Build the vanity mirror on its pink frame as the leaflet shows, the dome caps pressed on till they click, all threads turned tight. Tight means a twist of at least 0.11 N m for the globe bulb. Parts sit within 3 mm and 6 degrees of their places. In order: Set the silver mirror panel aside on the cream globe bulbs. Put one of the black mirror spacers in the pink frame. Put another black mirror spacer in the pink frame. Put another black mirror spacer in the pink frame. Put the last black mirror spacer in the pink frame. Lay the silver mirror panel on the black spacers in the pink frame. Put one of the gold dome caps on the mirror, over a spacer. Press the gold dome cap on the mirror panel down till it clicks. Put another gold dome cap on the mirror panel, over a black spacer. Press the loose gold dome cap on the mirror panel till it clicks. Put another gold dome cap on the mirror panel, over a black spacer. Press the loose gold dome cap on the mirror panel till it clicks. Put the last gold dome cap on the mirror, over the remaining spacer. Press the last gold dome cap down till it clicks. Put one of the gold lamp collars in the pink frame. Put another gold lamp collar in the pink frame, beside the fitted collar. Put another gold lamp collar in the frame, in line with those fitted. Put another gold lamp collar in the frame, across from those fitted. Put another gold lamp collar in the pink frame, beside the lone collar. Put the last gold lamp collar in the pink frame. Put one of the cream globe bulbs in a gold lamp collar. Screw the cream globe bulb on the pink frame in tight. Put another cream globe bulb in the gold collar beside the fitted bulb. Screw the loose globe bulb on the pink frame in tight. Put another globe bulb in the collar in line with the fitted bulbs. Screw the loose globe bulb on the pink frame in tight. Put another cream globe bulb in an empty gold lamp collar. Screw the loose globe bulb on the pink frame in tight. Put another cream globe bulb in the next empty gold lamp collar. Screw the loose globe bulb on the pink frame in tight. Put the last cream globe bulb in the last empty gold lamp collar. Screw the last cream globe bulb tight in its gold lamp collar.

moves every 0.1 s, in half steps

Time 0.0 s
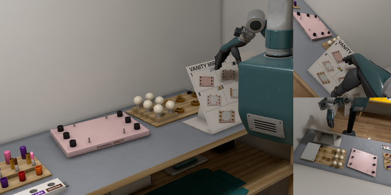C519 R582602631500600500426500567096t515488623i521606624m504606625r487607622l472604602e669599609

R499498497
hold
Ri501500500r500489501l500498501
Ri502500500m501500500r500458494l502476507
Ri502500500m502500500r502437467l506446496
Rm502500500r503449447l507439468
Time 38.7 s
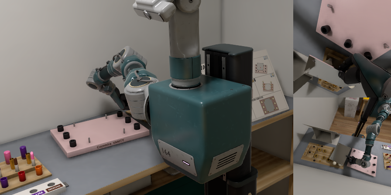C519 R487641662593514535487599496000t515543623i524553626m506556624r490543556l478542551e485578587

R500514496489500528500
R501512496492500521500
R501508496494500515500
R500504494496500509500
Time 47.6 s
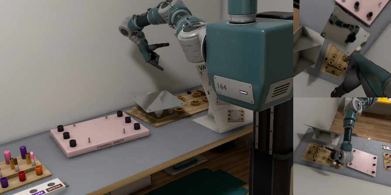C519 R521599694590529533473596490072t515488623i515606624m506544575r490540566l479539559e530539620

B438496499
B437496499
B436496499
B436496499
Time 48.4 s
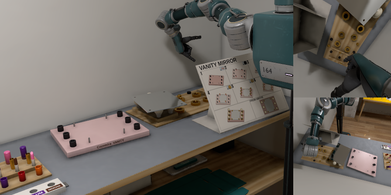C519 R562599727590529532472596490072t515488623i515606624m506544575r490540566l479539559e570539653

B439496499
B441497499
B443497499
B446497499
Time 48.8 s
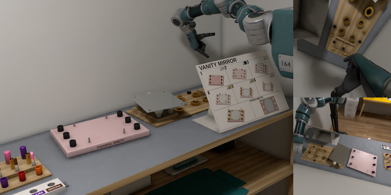C519 R582599742590529532472596491072t515488623i515606624m506544575r490540566l479539559e590539668

B448496499
B452497499
B455497499
B459497499
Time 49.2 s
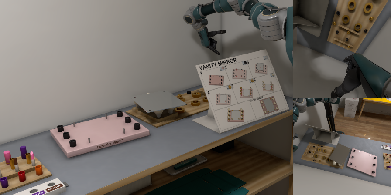C519 R596599753590529532472596491072t515488623i515606624m506544575r490540566l479539559e606539680

B463497500
B467498500
B471499500
B476499499
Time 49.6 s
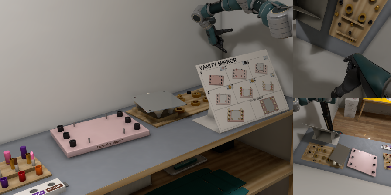C519 R608599762590529532472596491072t515488623i515606624m506544575r490540566l479539559e617539689

B481499499
B486499500
B490499500
hold
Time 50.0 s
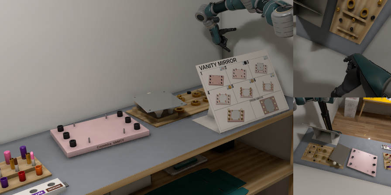C519 R612599765590529532472596491072t515488623i515606624m506544575r490540566l479539559e622539693

hold
hold
hold
hold
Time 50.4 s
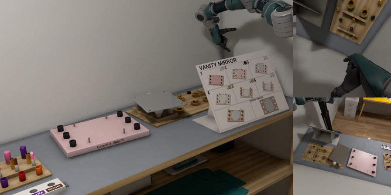C519 R612599765590529532473596491072t515488623i515606624m506544575r490540566l479539559e622539693

hold
R494498492500508506500t500509501i500497501
R488496487497516514500t500515502i500491502
R481494482496526524500t500516501i500489501
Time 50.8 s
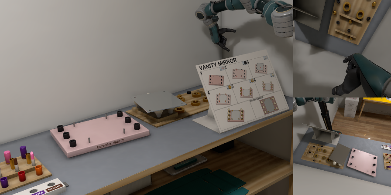C519 R611599765590533527468594492062t515496624i515602625m506544575r490540566l479539559e622540693

R478492479497532533500t500513500i500488500
R473492473502542543500t500512500i500489500
R471492468506550549500t500513500i500487500
R468492465512558555500t500515500i500487500
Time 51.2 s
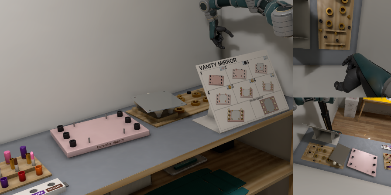C519 R605599760582558503442581505038t515512624i515586625m506544575r490540566l479539559e627540694

R465492462520562558500i500488500
R463496461529564555500t500499500i500495500
R464502459536564549500t501507499i501490499m500500498r500500499l500500499e609480480
R469514463533554537500t500499500i500498500m500500499r500501500l501500500e582480478
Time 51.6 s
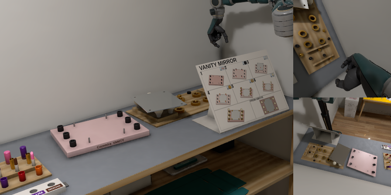C519 R596600751547587488428546552020t515522624i515572625m506544573r490540566l478539559e649536691

R475522470529542527500t500503500i500496500m500500501e551480482
R475528476527534520500t500511498i501488498m500500499r500500499l500500499e513448481
R478530479526532518500t500501500i500498500m500500501r499500500l500500501e478412477
R481542476526532516500t501509498i501492498m500500499r500500499l500500499e446406479
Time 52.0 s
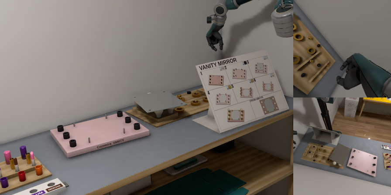C519 R591606747532595495438525574012t515528624i516566625m506543573r490540566l479539559e654525687

R483558477527532514500t500495501i499505501m500500501r500500501l500500501e428432487
R481572476525532513500i499504501
R482592479521530512500t499494501
R486612480520526509500e450560533
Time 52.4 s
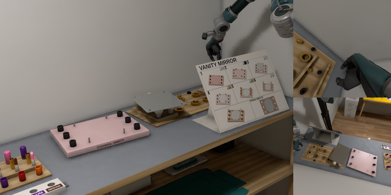C519 R587623743525597504454508588018t515524624i515570625m506543574r490540566l479539560e641516686

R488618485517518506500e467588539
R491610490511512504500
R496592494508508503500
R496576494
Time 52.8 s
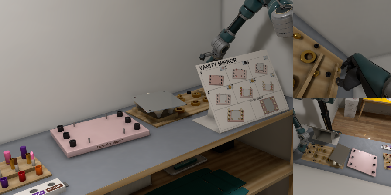C519 R586644742522597509461501592018t515523624i515570625m506543574r490540566l479539560e635532692

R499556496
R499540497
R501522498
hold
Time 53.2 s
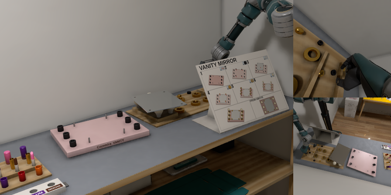C519 R586652741522597509461501592018t515523624i515570625m506543574r490540566l479539560e633539694

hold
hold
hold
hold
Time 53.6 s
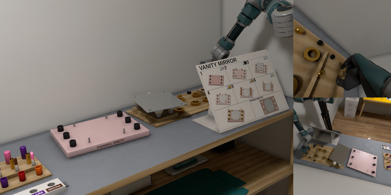C519 R586652741522597509461501592018t515523624i515570625m506543574r490540566l479539560e633539694

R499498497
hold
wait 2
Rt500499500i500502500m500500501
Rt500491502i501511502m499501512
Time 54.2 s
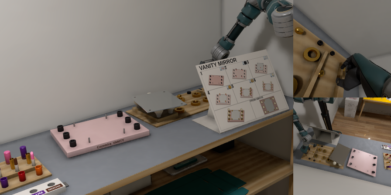C519 R586652742522597509461501592019t515523624i515571626m506543575r490540566l479539560e632539694

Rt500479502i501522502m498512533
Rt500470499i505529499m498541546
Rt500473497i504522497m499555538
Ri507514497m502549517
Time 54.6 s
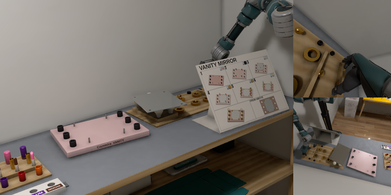C519 R586652742522597509461501592079t515495625i519600626m504578623r490540566l479539560e632539694

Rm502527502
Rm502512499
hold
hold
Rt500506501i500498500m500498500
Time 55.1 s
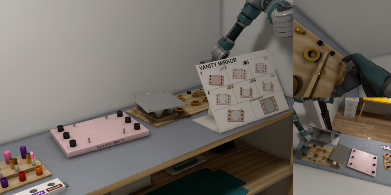C519 R586652742522597509461501592096t515488623i524605625m506606625r490540566l479539560e632539694

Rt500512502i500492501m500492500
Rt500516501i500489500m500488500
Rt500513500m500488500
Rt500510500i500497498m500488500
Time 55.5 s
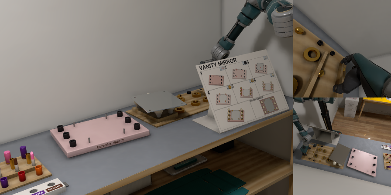C519 R586652742522597509461501592078t515502625i523593627m506597625r490540566l479539560e632539694

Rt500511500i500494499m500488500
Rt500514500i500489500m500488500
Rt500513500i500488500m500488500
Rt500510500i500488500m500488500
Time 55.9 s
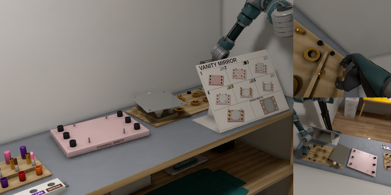C519 R586652742522597509461501592048t515518625i523582625m506580625r490540566l479539560e632539694

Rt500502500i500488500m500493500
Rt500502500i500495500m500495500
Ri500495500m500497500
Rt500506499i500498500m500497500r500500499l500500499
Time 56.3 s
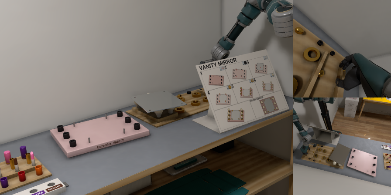C519 R586652742522597509461501592035t515522625i523573625m506572625r490540566l479539560e632539694

Rt500501500i500499500m500499500r500500499l501500500
Ri500499500r499500500
R496492501499502502500r500500501
R487486506499502504500
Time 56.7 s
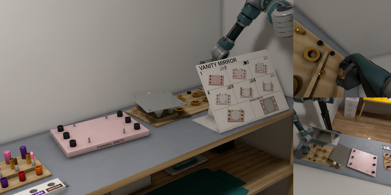C519 R585652742522597509461501592032t515523625i523570625m506571625r490540566l479539560e632539694

R473484516497504509500
R460488522495504515500
R446492532493506519500
R438494537492508523500
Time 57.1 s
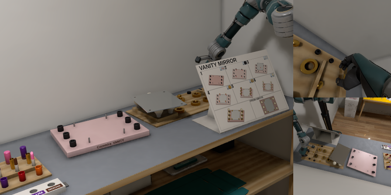C519 R578649747514599505464501593032t515523625i523570625m506571625r490540567l479539560e630540694

R438498535492508523500
R449500531493508521500
R468508518
R487518506500502506500
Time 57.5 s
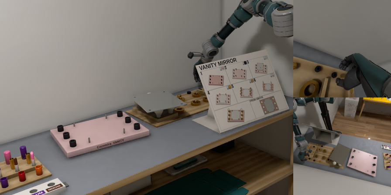C519 R567650753501600499469501595032t515523625i523570625m506571625r490540567l479539560e625545694

R499516497
hold
hold
hold
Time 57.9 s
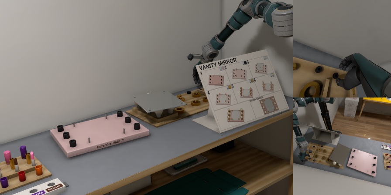C519 R566652753499600499469501595032t515523625i523570625m506571625r490540567l479539560e624547694

hold
R499514496
R500528494
R498536493
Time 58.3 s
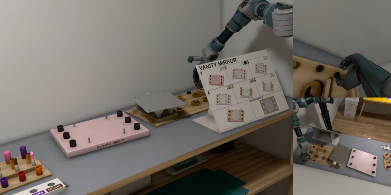C519 R566655753499600499469501595032t515523625i523570625m506571625r490540567l479539560e623549694

R499534496
R499526496
R501516496
hold
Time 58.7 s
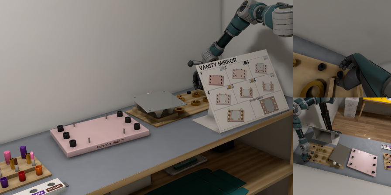C519 R566661753499600499469501595032t515523625i523570625m506571625r490540567l479539560e621553694

R502502494
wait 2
Rt500503500i500497500m500497500
Rt500505500i500495500m500495500
Ri500495500m500495500
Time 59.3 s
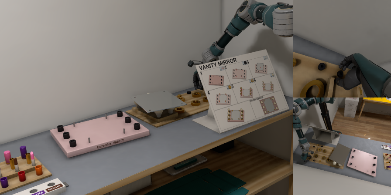C519 R566661753499600499469501595029t515524625i523568625m506568625r490540567l479539560e621553694

Rt500506500i500495500m500495500
Rt500506500i500495500m500495500
Rt500507500i500495500m500495500
Rt500508499i500495500m500495500
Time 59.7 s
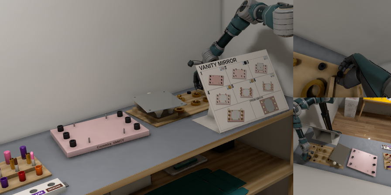C519 R566661753499600499469501595021t515526625i523562626m506562625r490540567l479539560e621553694

Rt500510499i500494500m500495500
Rt500510499i500494500m500495500
Rt500504499i500494500m500500499
Rt501508498i500498499m500497499r500500499
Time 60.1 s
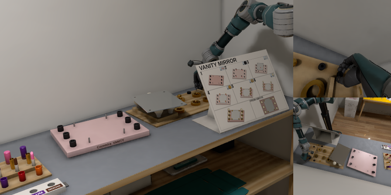C519 R566661753499600499469501595015t515528626i524556626m506559626r490540567l479539560e621553694

Rt501512497i499497498m500496498r500500497l500500498
R501500498t501515496i499497498m500495498l500500497
R501488498m500495498r500500497
R501472498i499496499r500500497l501500497
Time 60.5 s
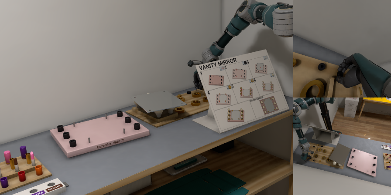C519 R566660753500600499469501595013t515530625i524557626m507560626r490540564l479539557e621552694

R502450494t501511498m499494498r500500497
R504434495t501509498r500500497l501501498
R502422494r500500497l500501498
R499418496r500501498
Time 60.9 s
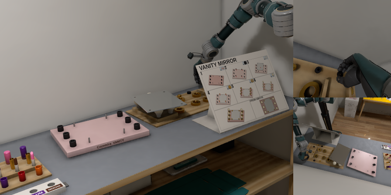C519 R567650753500600499469500595013t515530625i524557626m506559626r490540561l479540555e625544694

R499426496m500495498l500501499
R499440496t501511497r499501499l500501499
R499466496t501510498r499501499
R499486496
